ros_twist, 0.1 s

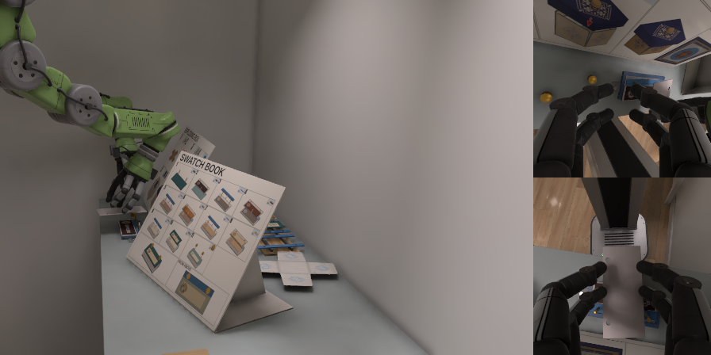R 355 20 87, -52 1 -85, 1 100 0, 35, tips 18 -26 146, 18 26 147, -18 30 147, -18 -29 147. L 428 145 102, 0 -50 -87, 0 -87 50, 19, tips 18 17 147, 18 -18 146, -18 -18 146, -18 18 146. Base. Camera 20 -1366 496, 49 84 -22, 87 -50 6

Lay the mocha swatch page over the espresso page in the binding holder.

right_twist: {linear: {x: 0.006, y: 0.002, z: 0.030}, angular: {x: -0.01, y: 0.02, z: -0.56}}
right_gripper: {position: 0.036}
right_thumb: {thumb_x: 0.000, thumb_y: 0.000, thumb_z: 0.000}
right_index: {index_x: 0.000, index_y: 0.000, index_z: 0.000}
right_middle: {middle_x: 0.000, middle_y: -0.010, middle_z: -0.005}
right_ring: {ring_x: 0.000, ring_y: 0.009, ring_z: -0.006}
left_twist: {linear: {x: 0.000, y: 0.000, z: 0.000}, angular: {x: 0.00, y: 0.00, z: 0.00}}
left_gripper: {position: 0.020}
left_thumb: {thumb_x: 0.000, thumb_y: 0.000, thumb_z: 0.000}
left_index: {index_x: 0.000, index_y: 0.000, index_z: 0.000}
left_middle: {middle_x: 0.000, middle_y: 0.000, middle_z: 0.000}
left_ring: {ring_x: 0.000, ring_y: 0.000, ring_z: 0.000}
cmd_vel: {linear: {x: 0.000, y: 0.000}, angular: {z: 0.00}}
